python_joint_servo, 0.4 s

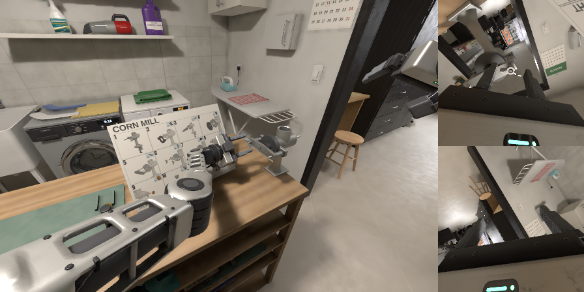R joints 68 38 -26 103 37 -91 51, 596 -270 1264, 88 0 -47, 18 93 33, 110. L joints 67 -23 85 44 20 -72 -150, 707 55 1009, 67 -74 2, 57 52 64, 54. Torso joints 458. Base. Head 14 32. Camera 127 22 1354, 82 20 -53, 24 -97 0
right.servo_j([1.195, 0.661, -0.461, 1.797, 0.642, -1.584, 0.885])
right.gripper.move(0.110)
left.servo_j([1.162, -0.398, 1.490, 0.767, 0.340, -1.251, -2.611])
left.gripper.move(0.054)
torso.move(0.458)
base.move(0.000, 0.000, 0.000)
head.move(0.243, 0.558)

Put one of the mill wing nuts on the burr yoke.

right.servo_j([1.197, 0.660, -0.461, 1.796, 0.643, -1.585, 0.885])
left.servo_j([1.218, -0.389, 1.633, 0.744, 0.227, -1.256, -2.029])
head.move(0.241, 0.558)
